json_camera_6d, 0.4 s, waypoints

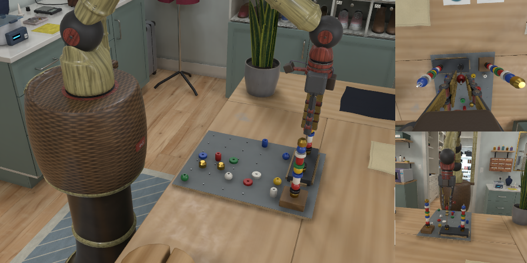R 320 -18 1216, -1 84 54, -37 50 -79, 22. Base. Camera 833, 0 -85 -53
{"arm": {"position": [0.320, -0.018, 1.216], "rotation": [0.930, 0.207, -0.303, -0.366, 0.496, -0.787], "gripper": 0.022}, "base": [0.000, 0.000, 0.000]}

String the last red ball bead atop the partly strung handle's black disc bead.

{"arm": {"position": [0.321, 0.050, 1.259], "rotation": [0.931, 0.202, -0.305, -0.366, 0.497, -0.787], "gripper": 0.013}, "base": [0.000, 0.000, 0.000]}
